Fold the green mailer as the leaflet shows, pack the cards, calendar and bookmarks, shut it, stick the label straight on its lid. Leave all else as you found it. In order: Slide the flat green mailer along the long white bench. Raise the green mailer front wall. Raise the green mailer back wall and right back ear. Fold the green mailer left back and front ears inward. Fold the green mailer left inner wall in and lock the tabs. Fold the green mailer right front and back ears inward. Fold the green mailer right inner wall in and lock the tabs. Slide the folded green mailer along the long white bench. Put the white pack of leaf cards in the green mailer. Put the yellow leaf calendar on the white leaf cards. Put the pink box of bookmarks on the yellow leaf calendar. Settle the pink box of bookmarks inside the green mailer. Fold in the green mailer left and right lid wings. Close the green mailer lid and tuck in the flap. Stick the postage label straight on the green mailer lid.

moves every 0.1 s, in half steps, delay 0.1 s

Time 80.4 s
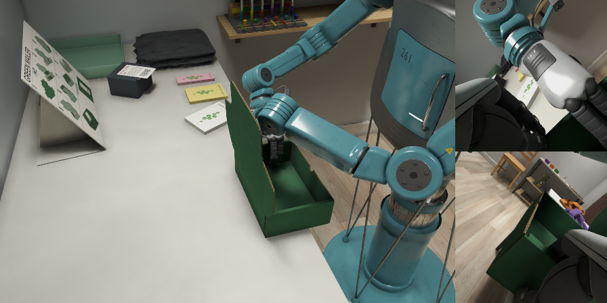C538 R528679465503599485520485403004t515540622i520558625m504560623e566630547 L510662459481597512532518407000t515457624i521447625m504449625e583627391

L502534486t504469483i498520489m501511494
L502540486t504473486i498517491
L502546486496500495500t503478489i498514493m500510495
Rt502521491m501491496 Lt503483492i499510495m501508497
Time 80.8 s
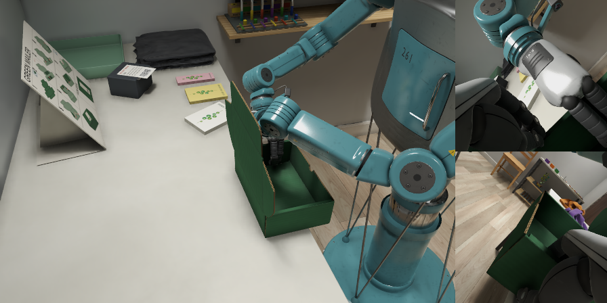C538 R528679465503599485520485403004t515541621i520558625m504560623e566630547 L510662458479597514531520407000t514454623i520448625m503448624e584627390

Rt502517493i500484493m500492496 L499544486t503489496i500508497m502507499
Rt501507498i500494498m500497499 Li497508497m502506499
Rt500499500i500501500m500501500 Lt502491496i498507497m501505499
Rt500499500m500501500 Lt501496498i499504498m500504500
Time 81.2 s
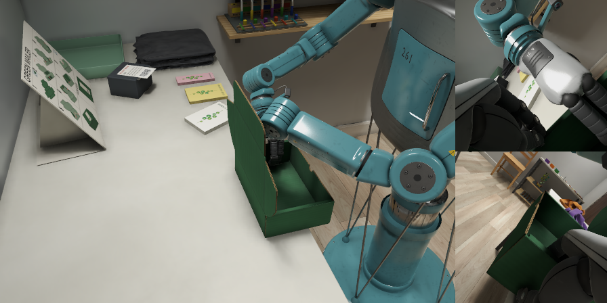C538 R528679465503599485520485403005t515540622i520559625m504561623e566630547 L510662458479597514531520407000t515454623i522447625m504449624e584627390

Rt500498500i500501500m500502500 Lt501497499i499504499m500503501
Rt500498500i500502500m500502500
Rt500498500 L503542488t502495499i499504499
Lt502494498i500505498m501503500
Rt500496501i500503500 Lt502493497i500506497
Rt501494502m500500501 Lt502492497
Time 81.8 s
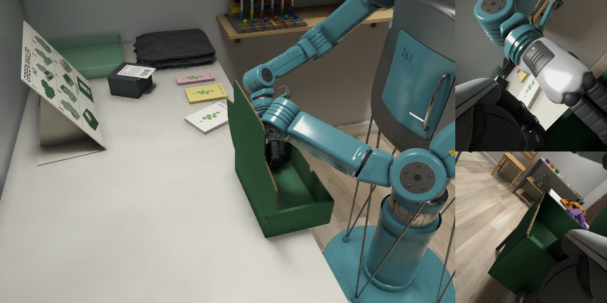C538 R529679465503599485520485403011t514537622i520562625m504564623e567630547 L510663458479597514531520407000t514454623i521447625m504450624e584628390

Rt501494502i501502500 Lt502491497i499507497m500504500
Rt501495501i501501500m500501501 Lt501495498i499505498
Rt500497501m500501501 Lt501497499i499504499m500503501
hold
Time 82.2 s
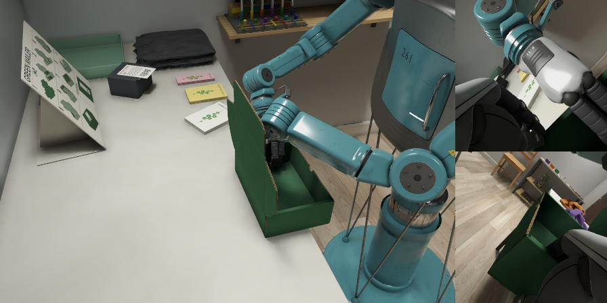C538 R529679465503599485520485403019t515531624i521564625m504564624e567630547 L510663458479597514531520407000t514454623i522446625m504449623e584628390

hold
R496484495512498503500t500497500i500503500m500503500 L502530493t502495498i499505498
R495468491524498504500t500497500 L500518497
R494462489528500506500 L500504503t502493498i499506498m500503500
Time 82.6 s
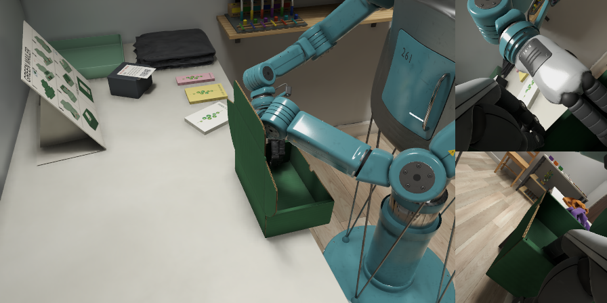C538 R528677465502600491521491403023t515528624i521566625m504566625e565630546 L510662458479597513531519407000t514455623i521447625m504450624e584627390

R497468492525500506500 L501488504t502491497i500507498m500503500
R499480496515500503500 L499468506t502490496i500508497
L502452499
L514452469503500500500t502498498i499502498m500498499
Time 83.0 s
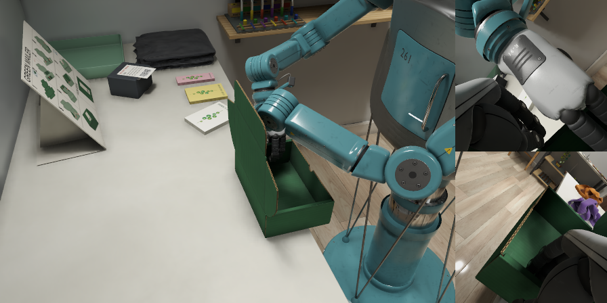C538 R528672464498600505521505402027t515526624i521568625m504568625e559627543 L510658459481598512532517407000t514454623i522447625m504450625e582626390

L531460436506500498500t501511501i500490500m500492499
L551474402509500495500t501520501i501482501m499478502
L563484383508502494500t500520502i500485501m500482502
L573496375498502491500m501488501
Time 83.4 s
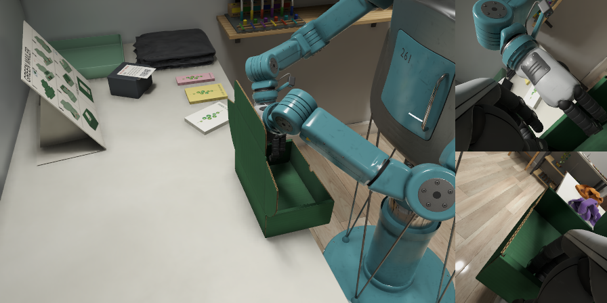C538 R528672464498600505521505402027t515526624i521568625m504568625e559627543 L518650444482597516532521408015t515467624i522436625m503437626e587627379

L577504380485502484500t500506500i499497500
L580512390472502476500
L578522399463500475500
L566552419468500479500
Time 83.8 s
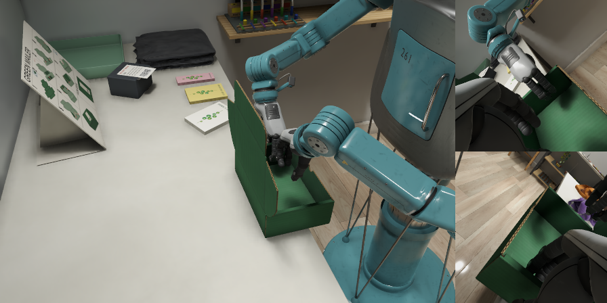C538 R528672464498600505521505402027t515526624i521568625m504568625e560627543 L535651419494600503533505406030t515476624i521430626m504430626e599626360

L551582438478500484500
L527594464
Rt500504500i500497500m500498500 L510584487500500497500t500497500i500504500m500504500
Rt500506500i500495500m500496500 L502552499t500495500i500506500m500506500
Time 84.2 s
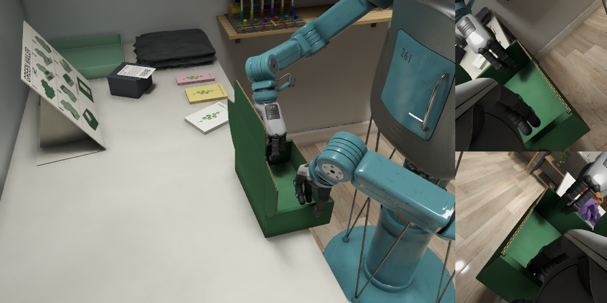C538 R528672464498600505521505402027t515526624i521568625m504568625e560627543 L544668408503600490533490406031t515476624i521430626m504430626e608626354

Ri500495500m500496500 Li500506500
Rt500505500i500495500m500496500 Lt500496500i500506499m500506499
Rt500504500i500495500m500496500 Lt500496500i500506499m500506499
Rt500504500i500495500m500496500 Lt500496500i500506500m500506500
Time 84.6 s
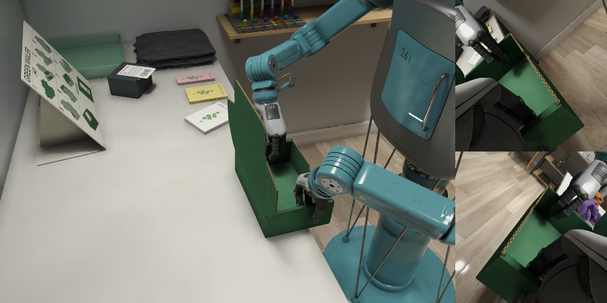C538 R528672464498600505521505402015t515533624i521562625m504563625e560627543 L544672408503600492533491406018t515471624i521438625m504437625e610628355

Rt500504500i500495500m500495500 Lt500496500m500505500
Rt500504500i500494500m500495500 Lt500496500i500504500m499500500
Rt500505500i500500499m500498500 Lt500496500i500506500m500499500
Rt501511496i499492497m500497498 Lt500496500i500501500
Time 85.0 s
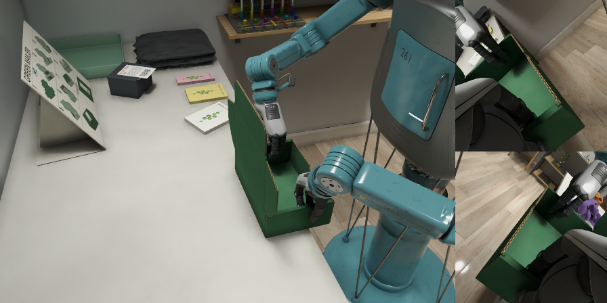C538 R528672464498600505521505402008t515536625i521557626m504559626e560627543 L544672408503600492533491406009t515466624i521442626m504441626e610627355

Rt503523490i499485493m500494496 Lt500498500
Rt504531484i498477490m501489495 Lt501488496i499509496m500505498
Lt502477490i498518492m500509496
Rm501489495 Lt504469485i498524489m500512495
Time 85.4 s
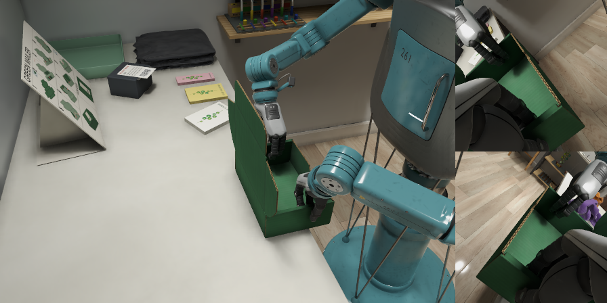C538 R528672464498600505521505402004t516539624i523556625m504558625e560627543 L544672408503600492533491406006t516464624i521444625m504442625e610627355

R497500500 L497500500m500510495
R482500499 L482500499
R463500498 L462500497500502500500t504470485
R448500498 L445500497
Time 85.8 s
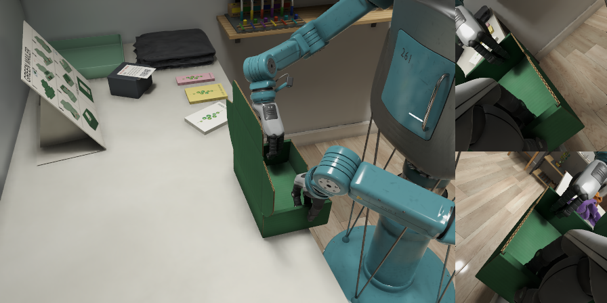C538 R525672464499600505521505402004t516538624i524556625m505558625e559627543 L541672408503600492533491406004t515463624i521445625m503443625e609627355

R438500498 L435500497
R429500497 L428500495
R426500496 L425500495
R428500495502502499500 L426500496
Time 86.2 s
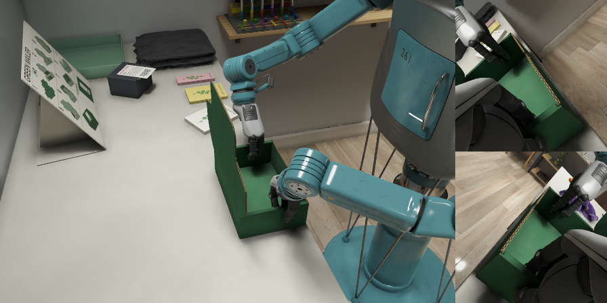C538 R512672463499600505521505402004t516538624i524556625m505558625e553624536 L527672407503600492532492406004t515462624i521445625m503443625e598625360

R432500497 L431500495498502501500
R442500497 L441500495
R455500497t502524490i496483492m500493497 L452500497t503477490i499517492m501507497
R474500500t501508497i498494498m500497499 L473500498t501492497i500506498m500502499
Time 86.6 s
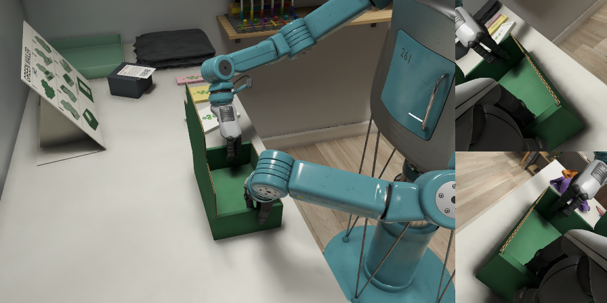C538 R498672462500600505520505402004t516538624i524556625m505558625e546620527 L514672406503600492531491405004t515463624i521445625m503443625e586621368

Rt500499500i500501500m500501500 Lt500501500i499500500m500499500
Ri500501500m500501500 Lt499501500i498499500m500499500
Rt500499500i500502500m500502500 Lt499501500i499498500m500498500
Rt500498500i500502500m500502500 Lt500502500i500498500m500498500
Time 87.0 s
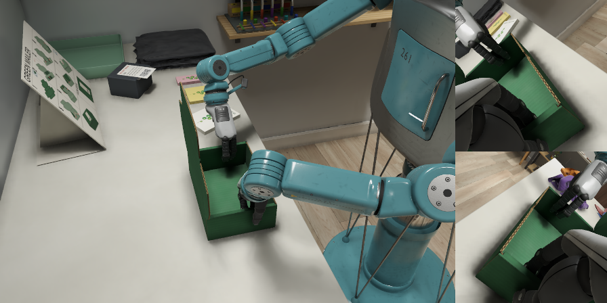C538 R496672462499600505520505402008t517536624i525558626m505560625e545618525 L512672406503600492531491405008t515465624i521443626m504441625e583619370

Rt500494500i500506500m500506500 Lt500505500i500493500m500494500
Rt499489500i499512499m500511500 Lt500510500i500487499m500489500
Ri498510499m499509500 Li500489499m500491500
Ri497505500m499504500 Li500494499m500496500
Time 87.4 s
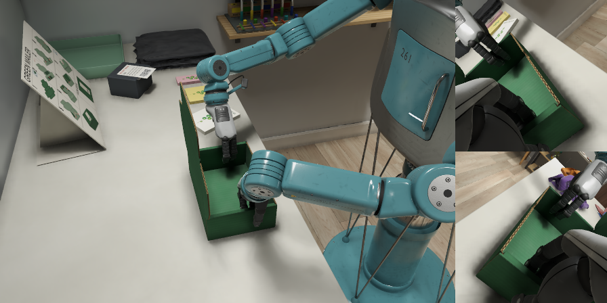C538 R496672462499600505520505402023t516529624i524566625m505568625e545618525 L512672405503600491531491405023t515471624i521434625m504433625e583619370

Li500499500
hold
R500494500t500497500i499502500m500502500 L500494500t500504500i500498500m500497500
R499464498504500502500t500496500i500504500m500504500 L498464501497500500500t500504500i500497500m500496500
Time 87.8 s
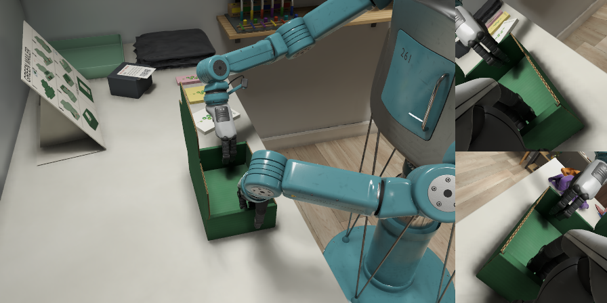C538 R496672462499600505520505402030t516525624i521569626m504569625e545618525 L512672406503600491531491405029t515475624i521430625m504431625e583619370

R500432497510500503500 L498432501494500499500
R500422497512500503500i500502500 L500420500493500498500
R500432500511500501500 L500430500493500498500
R500458500 L500458500
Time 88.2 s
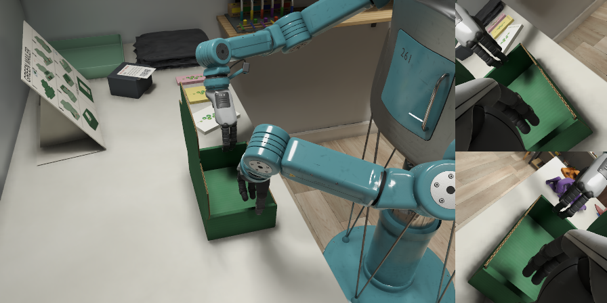C538 R496659462497599512520512403037t515521624i521573626m504573625e542615526 L512659405504599488531487406036t515479624i521428625m504427625e582616367

R500484500 L500486500499500498500
hold
hold
hold
hold
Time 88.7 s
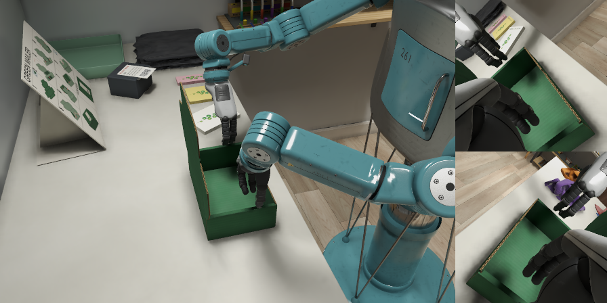C538 R496655462497599513520514403037t515521624i521573626m504573625e541612526 L512655405504599487531486406036t515479624i521428625m504427625e580613367

R502500499
hold
R502500499
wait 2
Rt500498500i500503500
Rt499485502i500518499m500510501
Rt500464497i500536493m500529497
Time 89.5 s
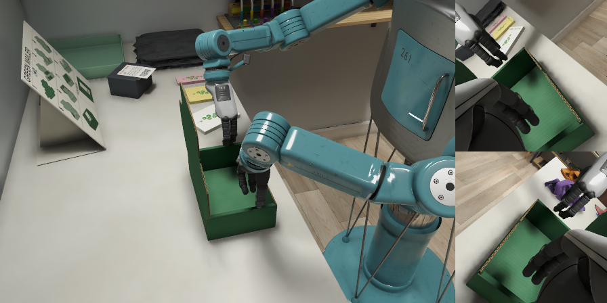C538 R497655462497599513520514403038t515521624i521573626m504573625e541613526 L512655406504599487531486406036t515479624i521428625m504427625e580613367

Rt500451487i500544487m500546489
Rt500458482i500537485m500542486
Rt498475485i500524487
Rt500490491i500512492m500515491
